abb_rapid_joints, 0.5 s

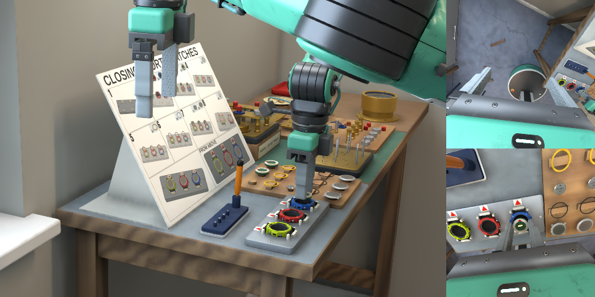R joints 102 47 -114 126 -93 73 -90, 450 -189 50, 0 0 -100, -21 -98 0, 30. L joints 117 37 -101 86 -69 97 -132, 629 217 309, 0 0 -100, 0 -100 0, 110. Torso joints 580. Base. Camera 373 1141 545, 17 -94 -30, -98 -19 4
T_ROB_R: MoveAbsJ [101.9,46.9,-114.4,126.1,-92.9,72.7,-89.9], vmax, fine, tool0;
T_ROB_R: g_MoveTo 29.6;
T_ROB_L: MoveAbsJ [116.7,37.4,-100.5,86.2,-69.5,97.3,-131.8], vmax, fine, tool0;
T_ROB_L: g_MoveTo 110.0;
Set_torso [580.2];
Set_base [0.0,0.0,0.0];

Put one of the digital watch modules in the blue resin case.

T_ROB_R: MoveAbsJ [100.4,46.9,-115.1,125.6,-94.6,71.7,-90.0], vmax, fine, tool0;
T_ROB_R: g_MoveTo 26.8;
